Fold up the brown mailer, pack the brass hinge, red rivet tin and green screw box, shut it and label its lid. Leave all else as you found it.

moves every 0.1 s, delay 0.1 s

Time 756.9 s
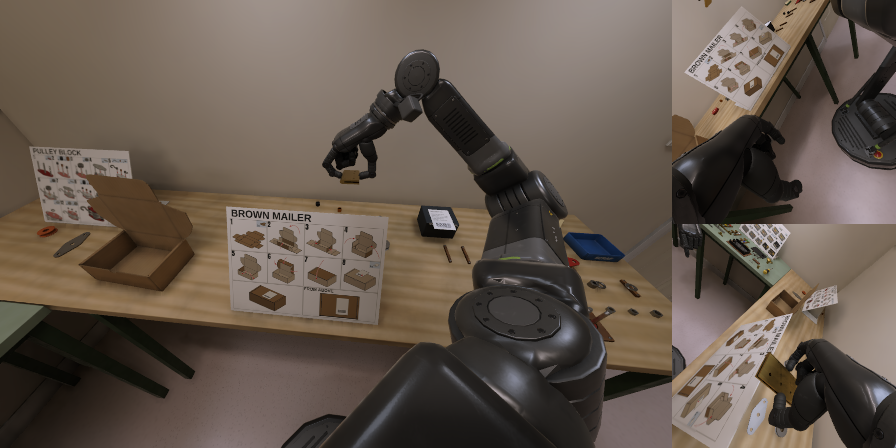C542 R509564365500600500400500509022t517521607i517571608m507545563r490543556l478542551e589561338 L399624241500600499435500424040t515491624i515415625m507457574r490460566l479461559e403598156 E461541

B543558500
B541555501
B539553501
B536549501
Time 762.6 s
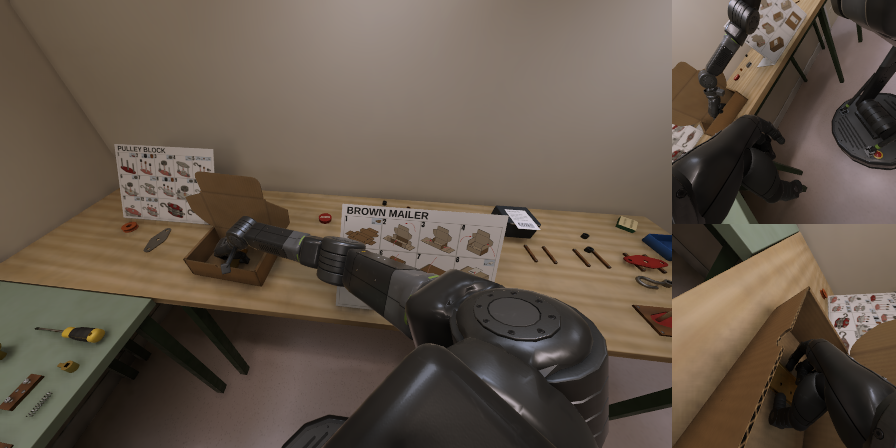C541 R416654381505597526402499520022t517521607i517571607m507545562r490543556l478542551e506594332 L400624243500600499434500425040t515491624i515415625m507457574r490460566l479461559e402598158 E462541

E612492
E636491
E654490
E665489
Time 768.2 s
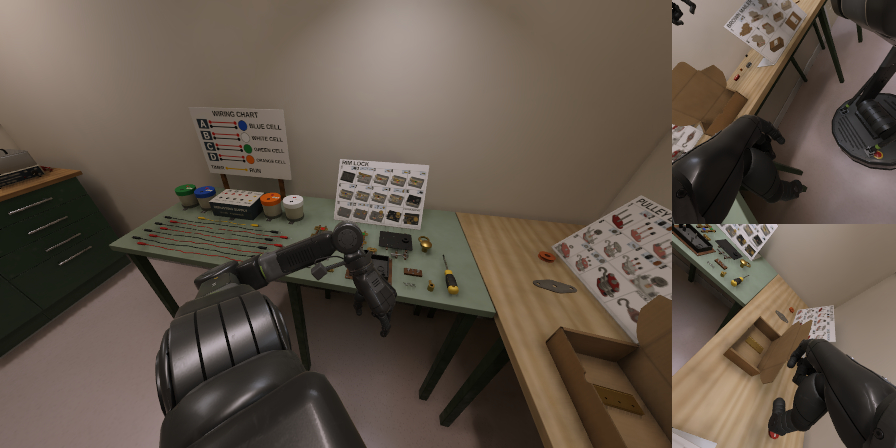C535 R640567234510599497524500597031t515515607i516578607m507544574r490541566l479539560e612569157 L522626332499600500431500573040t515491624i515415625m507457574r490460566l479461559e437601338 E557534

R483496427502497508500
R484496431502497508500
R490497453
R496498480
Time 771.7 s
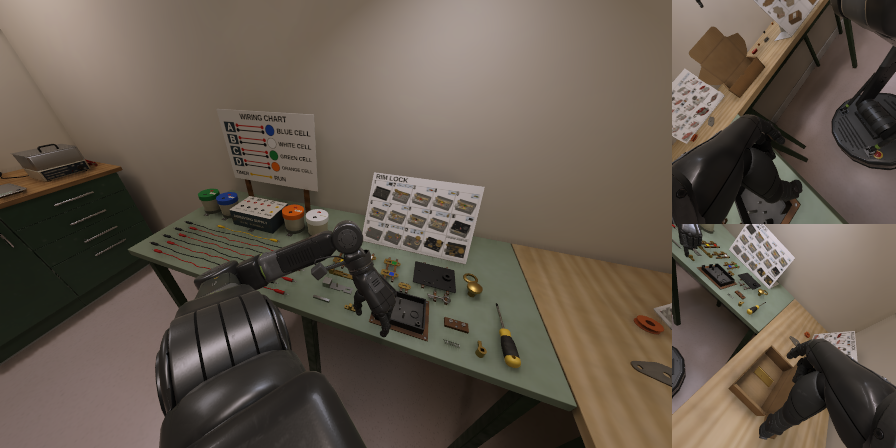C535 R633565207500600500521500598072t515487623i515605623m507544574r490541566l479539560e597564132 L522626332499600500431500573040t515491624i515415625m507457574r490460566l479461559e437601338 E557534

B531544527
B526536522
B521528517
B514519512
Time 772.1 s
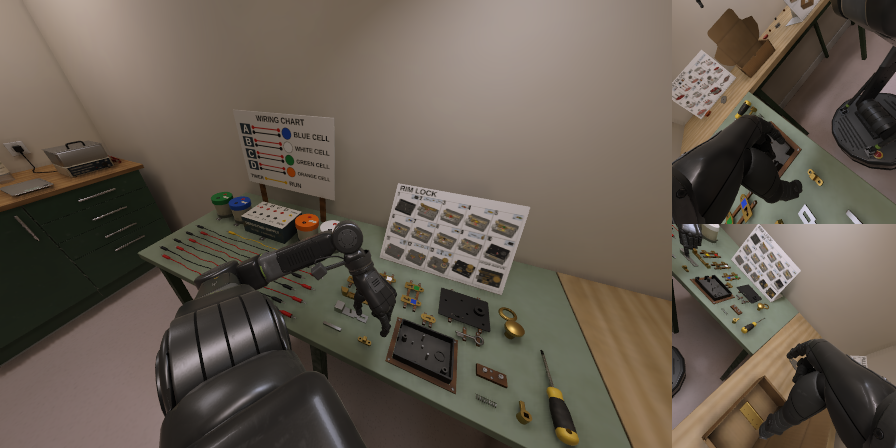C535 R633565207500600499521500598072t515487623i515605623m507544574r490541566l479539560e598564131 L522626332499600499431500573040t515491624i515415625m507457574r490460566l479461559e437600336 E557534

B507509506
hold
hold
hold
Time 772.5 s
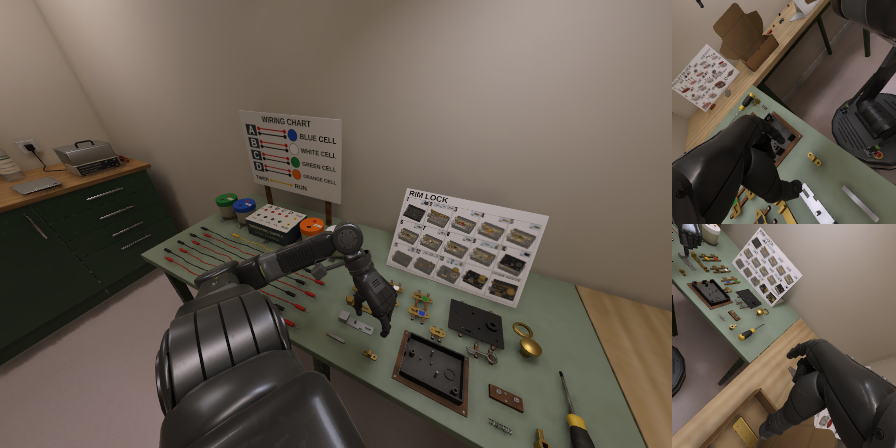C535 R633565207500600500521500598072t515487623i515605623m507544574r490541566l479539560e597564131 L522626331499600500431500573040t515491624i515415625m507457574r490460566l479461559e437600337 E557534

hold
hold
hold
hold
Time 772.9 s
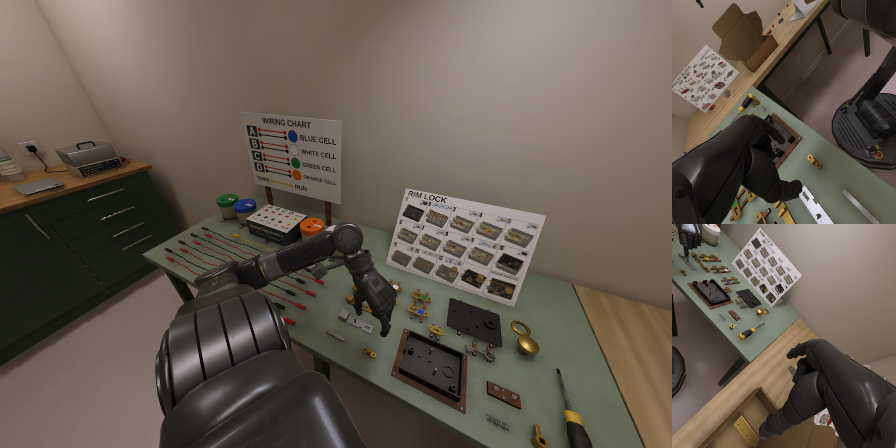C535 R633565207500600500521500598072t515487623i515605623m507544574r490541566l479539560e598564133 L522626332499600500431500573040t515491624i515415625m507457574r490460566l479461559e437601338 E557534

hold
hold
hold
E496500
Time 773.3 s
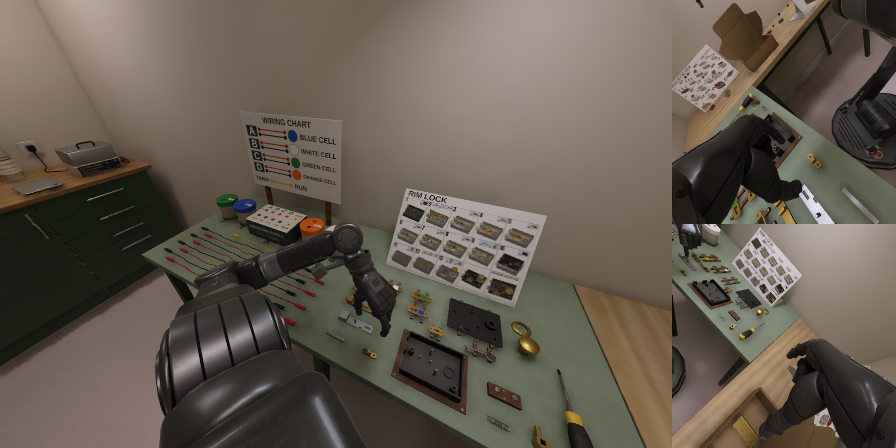C535 R633565207500600500521500598072t515487623i515605623m507544574r490541566l479539560e598564133 L522626332499600500431500573040t515491624i515415625m507457574r490460566l479461559e438601338 E557534

E482500
E460500
E432501
E404501
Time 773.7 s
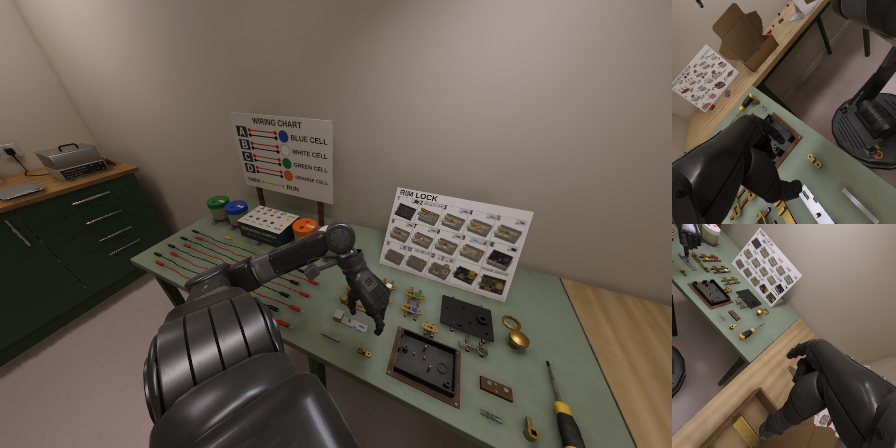C535 R634565215500600500515500599072t515487623i515605623m507544574r490541566l479539560e603564139 L516626333499600500427500569040t515491624i515415625m507457574r490460566l479461559e431601334 E554534

E379501
E359501
E341501
E329501
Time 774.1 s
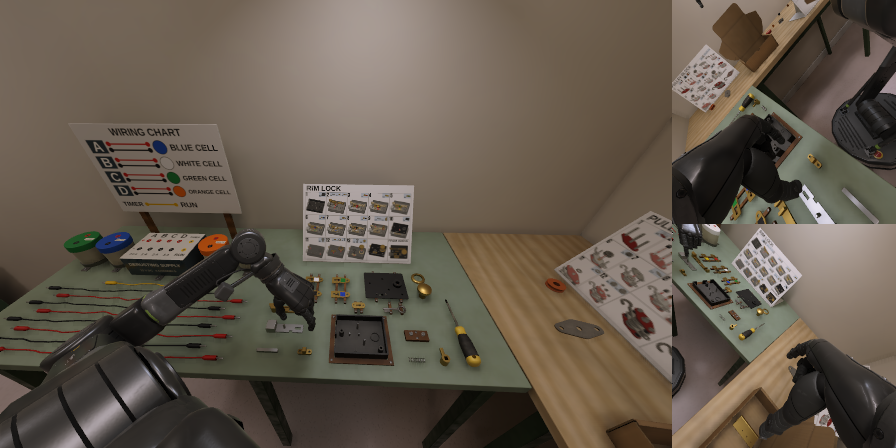C535 R628565275500600500470500595072t515487623i515605623m507544574r490541566l479539560e634564193 L470625329499600500404500529040t515491624i515415625m507457574r490460566l479461559e393600292 E528535

E323502
E323502
E328502
E339501
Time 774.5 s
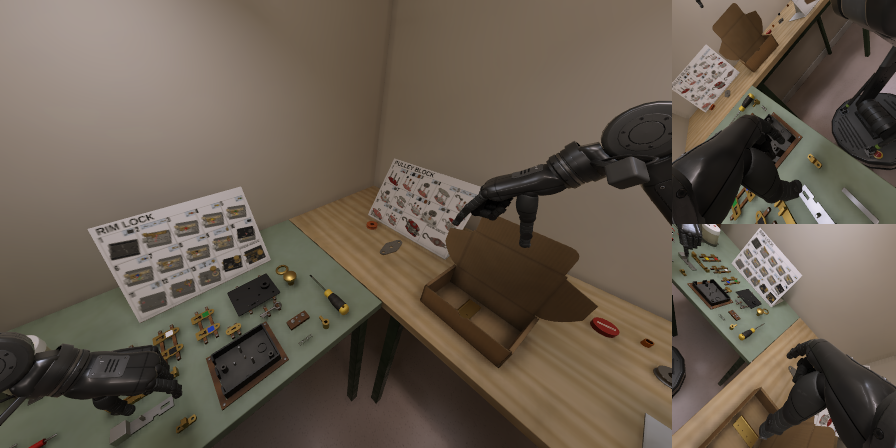C535 R566565348500600500414500550072t515487623i515605623m507544574r490541566l479539560e625564291 L412625282500600499409500457040t515491624i515415625m507457574r490460566l479461559e380600203 E485535

E355501
E376501
E401501
E429500
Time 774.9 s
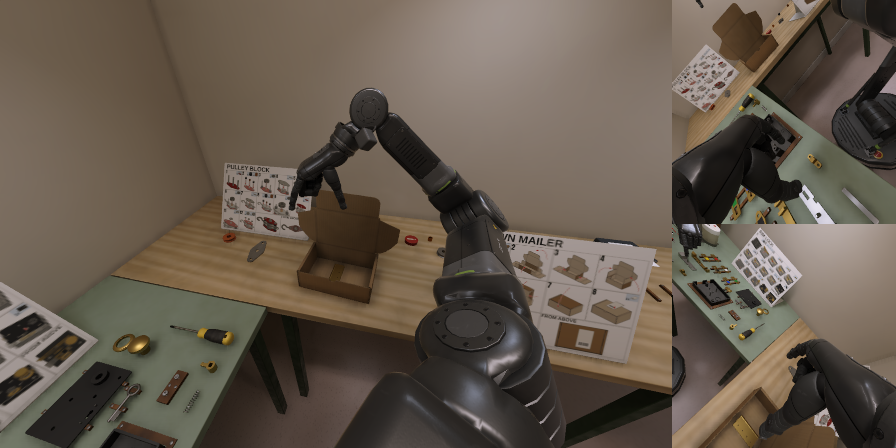C536 R482565363500600500401500488072t515487623i515605623m507544574r490541566l479539560e564564353 L400625217500600499453500411040t515491624i515415625m507457574r490460566l479461559e422600135 E448535

E458500
hold
hold
hold
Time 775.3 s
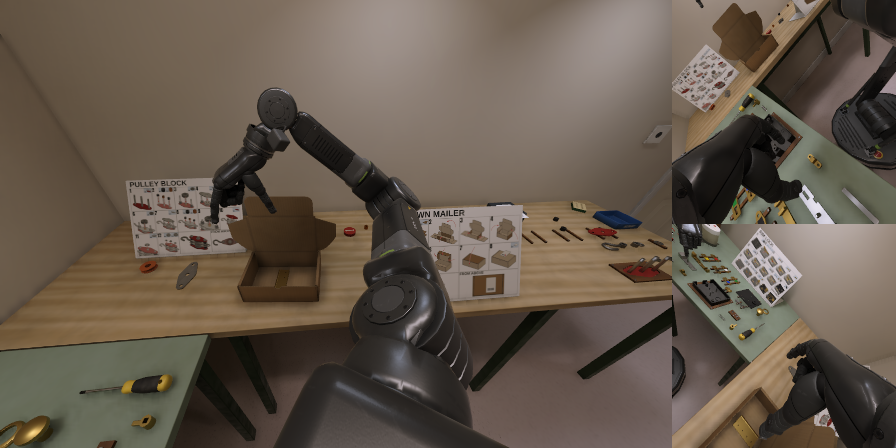C536 R451565354500600500406500465072t515487623i515605623m507544574r490541566l479539560e533564365 L406625193500600499476500403040t515491624i515415625m507457574r490460566l479461559e447600119 E434535

hold
hold
hold
R514502513500509500500t500506502i500494502
R528505526500517500500t500510502i500488502
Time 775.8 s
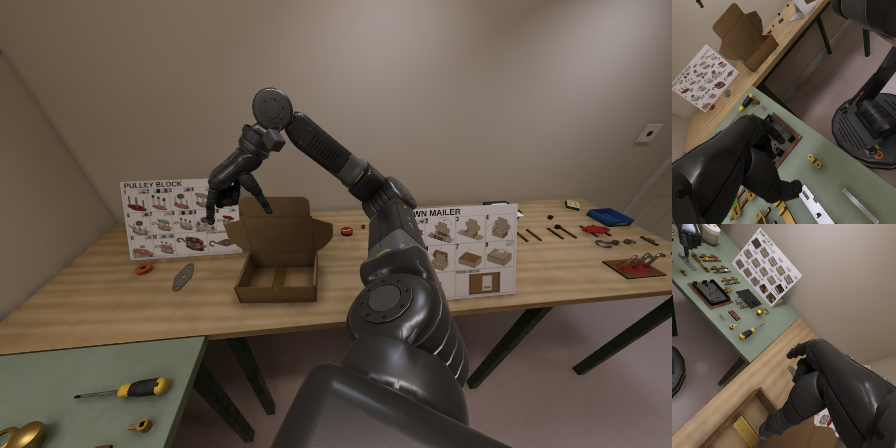C536 R450565354500600500407500464072t515488623i515605623m507544574r490541566l479539560e532564365 L406625192500600499477500403040t515491624i515415625m507457574r490460566l479461559e448600118 E434535

R539505534500522500500t500508501e578441474
R545505538500526500500t500505500e573434462
R549506543500530501500t500503500i500498500
R551507546500531500500t500504500
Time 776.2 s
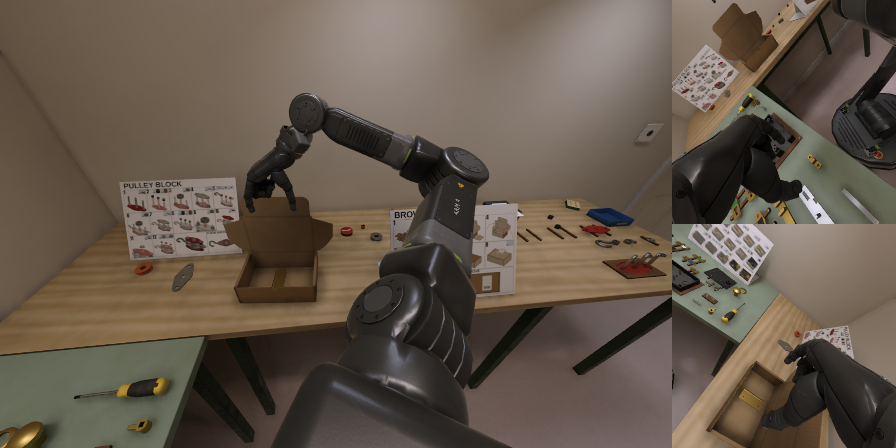C536 R466568368500600500400500497057t515497625i515593625m507544574r490541566l479539560e558545356 L406625192500600499477500403040t515491624i515415625m507457574r490460566l479461559e448600118 E434535

R552508548500532500500i500496500
R551509549501532500500t500508501i500490501m500500498r500500498l500501498
R551511550501533500500t500500499i500499500m500499500r500499500l501500500
R547515550500533499500t500499500i500503500
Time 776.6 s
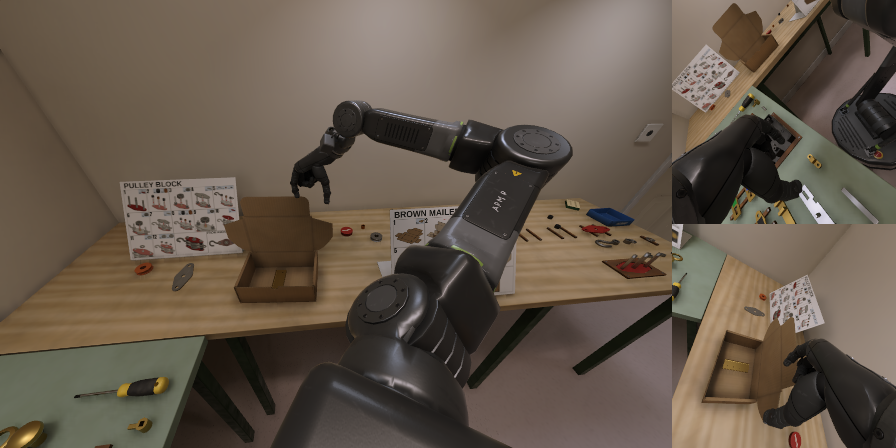C536 R487571388499600500408499540047t515503625i515587626m507544573r490541565l478539559e574532341 L406625192500600499477500403040t515491624i515415625m507457574r490460566l479461559e448600118 E434535

R543520551500533499500m500500501r500500501l500500501
R535527552500533499500t500499500
R528532553501534499500
R519540553501534499500
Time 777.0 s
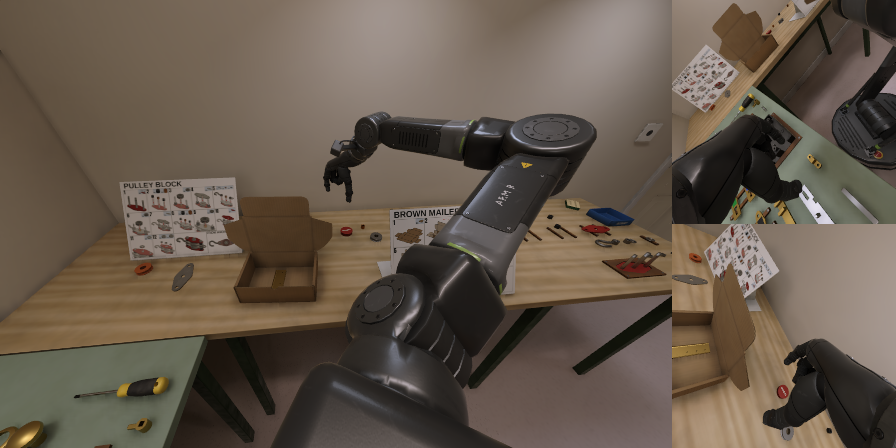C536 R504580409499600499436500577052t515501625i515592626m507544574r490540566l478539560e576527336 L406625192500600499477500403040t515491624i515415625m507457574r490460566l479461559e448600118 E434535

R513545553501533499500
R508550552501533500500
R505551552501533500500
R503552552501533500500
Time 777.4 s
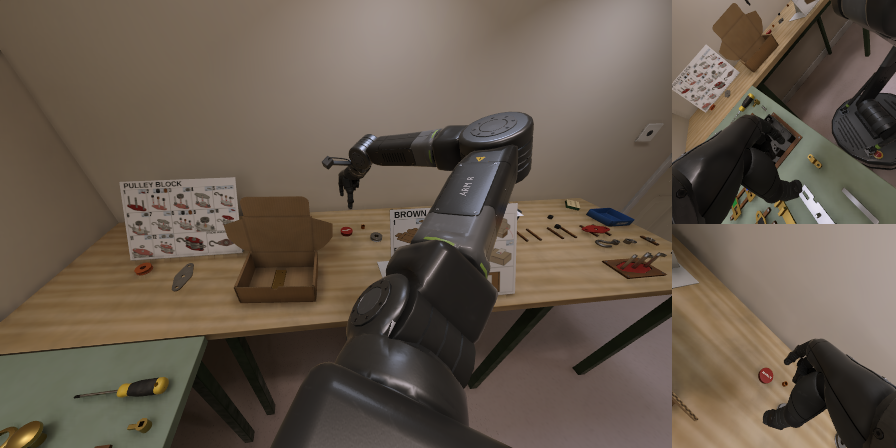C536 R510598430499600500477500597052t515501625i515592626m507544574r490540566l478539560e566528346 L406625192500600499477500403040t515491624i515415625m507457574r490460566l479461559e448600118 E434535

R503551551501532499500
R503553548501530500500
R504557541500527500500
R502561526500518499500
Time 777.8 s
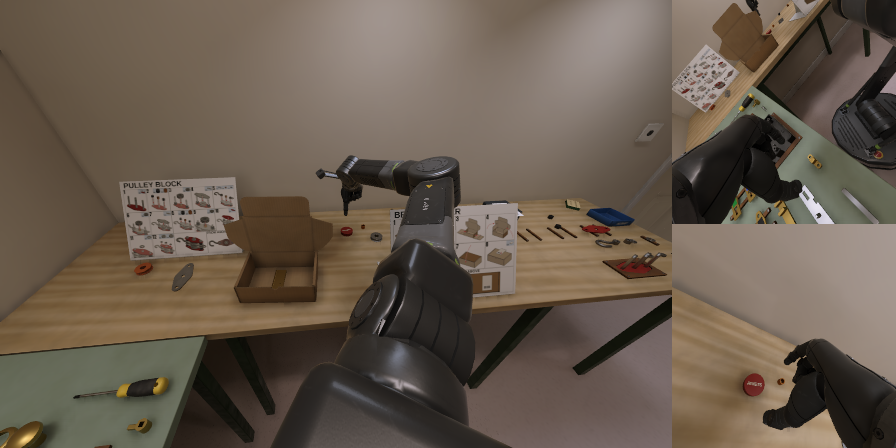C536 R513619450499600500519500598052t515501625i515592626m507544574r490540566l478539560e552550359 L406625192500600499477499403040t515491624i515415625m507457574r490460566l479461559e448600118 E434535

R500559512500510499500
R498539503
hold
hold
